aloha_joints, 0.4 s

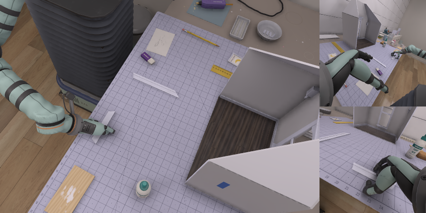R joints -14 47 18 95 107 -66 1, 353 -454 1, -1 48 -88, 100 2 0, 22, tips 14 15 90, 14 63 91, 5 37 63. L joints 29 55 -30 133 99 -54 62, 336 48 203, -46 -73 -51, -86 51 5, 81, tips 13 10 103, 18 -89 104, 3 -89 105. Torso joints 227. Camera 595 -707 834, -11 44 -89, 90 42 10
[0.509, 0.958, -0.522, 2.319, 1.724, -0.942, 1.086, 1.00, 0.013, 0.010, 0.103, 0.018, -0.089, 0.104, 0.003, -0.089, 0.105, -0.246, 0.826, 0.315, 1.662, 1.863, -1.156, 0.025, 0.27, 0.014, 0.015, 0.090, 0.014, 0.063, 0.091, 0.005, 0.037, 0.063, 0.227]

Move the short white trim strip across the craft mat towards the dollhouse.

[0.511, 0.957, -0.523, 2.319, 1.723, -0.943, 1.088, 1.00, 0.013, 0.010, 0.103, 0.018, -0.089, 0.104, 0.003, -0.089, 0.105, -0.245, 0.823, 0.313, 1.657, 1.861, -1.156, 0.020, 0.18, 0.014, 0.020, 0.090, 0.015, 0.057, 0.091, 0.005, 0.037, 0.062, 0.226]
